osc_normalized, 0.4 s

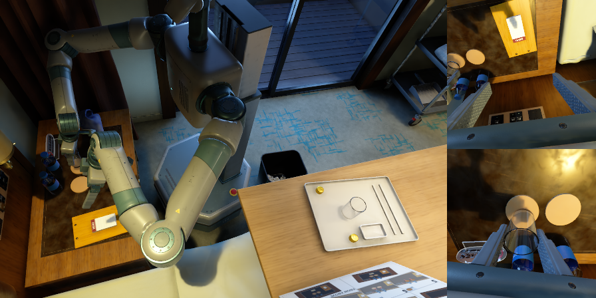R 587 -196 594, 22 -12 -97, 45 89 -1, 56. L 557 129 824, 45 -10 -89, 29 96 3, 119. Base. Camera 456 708 1769, -35 -43 -83, -85 52 9

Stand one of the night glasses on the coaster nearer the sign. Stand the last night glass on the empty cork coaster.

[0.002, -0.003, -0.131, -0.005, 0.009, -0.002, -0.17, -0.070, 0.038, 0.641, -0.043, -0.075, 0.341, -0.96, 0.000, 0.000, 0.000]
